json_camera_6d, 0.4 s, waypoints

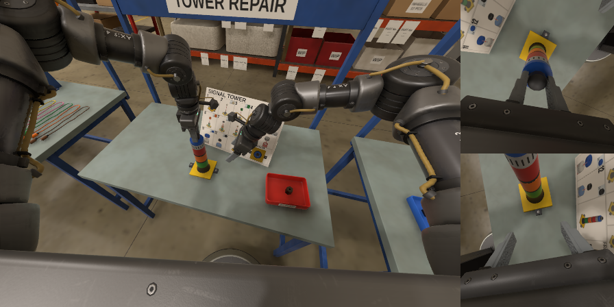R 7 -11 618, -48 44 76, 26 -75 60, 80. L -136 -70 606, 0 62 78, -3 78 -62, 31. Base. Camera 664, 0 -63 -78
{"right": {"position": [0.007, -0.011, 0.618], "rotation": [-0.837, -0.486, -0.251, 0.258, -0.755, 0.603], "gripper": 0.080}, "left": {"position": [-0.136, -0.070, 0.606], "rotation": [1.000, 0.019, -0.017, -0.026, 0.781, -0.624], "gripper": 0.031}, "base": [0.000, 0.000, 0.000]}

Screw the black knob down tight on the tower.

{"right": {"position": [0.006, -0.012, 0.619], "rotation": [-0.837, -0.486, -0.250, 0.259, -0.755, 0.603], "gripper": 0.080}, "left": {"position": [-0.136, -0.070, 0.607], "rotation": [0.600, 0.623, -0.502, -0.800, 0.469, -0.374], "gripper": 0.001}, "base": [0.000, 0.000, 0.000]}
